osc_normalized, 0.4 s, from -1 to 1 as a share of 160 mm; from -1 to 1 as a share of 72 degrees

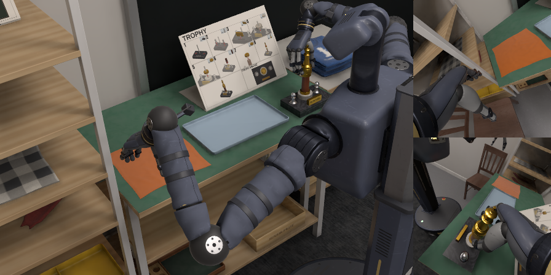R 471 -346 934, -34 4 -94, 6 100 2, 54, tips 15 12 124, 24 81 125, 6 81 125, -10 41 66, -22 39 59. L 407 454 1009, 0 0 -100, -100 0 0, 96, tips 15 12 123, 21 -106 124, 4 -106 125, -13 -107 122, -28 -104 102. Base. Camera -546 1112 1918, 59 -55 -59, -71 -70 -6

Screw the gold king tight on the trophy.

[0.000, 0.001, 0.005, 0.000, 0.000, 0.000, 0.09, -0.001, 0.031, 0.000, 0.000, -0.036, 0.000, 0.000, -0.037, 0.000, 0.000, 0.000, 0.000, 0.000, 0.000, 0.000, 0.000, 0.000, 0.000, 0.000, 0.000, 0.000, -1.00, 0.000, 0.000, 0.000, 0.000, 0.000, 0.000, 0.000, 0.000, 0.000, 0.000, 0.000, 0.000, 0.000, 0.000, 0.000, 0.000, 0.000, 0.000]
